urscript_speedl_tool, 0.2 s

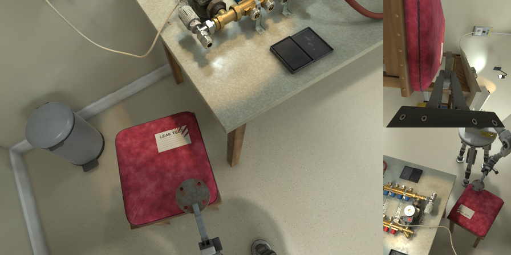R -86 812 66, -29 6 95, -2 -100 6, 14. Camera 1383, -11 92 39, 99 12 0

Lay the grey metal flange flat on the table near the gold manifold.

speedl(in_tool([-0.046, 0.206, 0.072, 0.01, 0.23, -0.01]), a=5)
rq_move(255)
